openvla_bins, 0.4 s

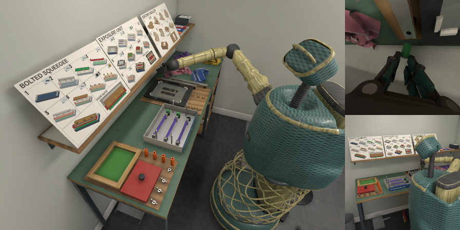R -114 -392 1656, -53 0 85, -78 40 -49, 20. Camera 937, 2 -74 -68

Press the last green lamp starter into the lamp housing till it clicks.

200 131 114 107 133 141 0
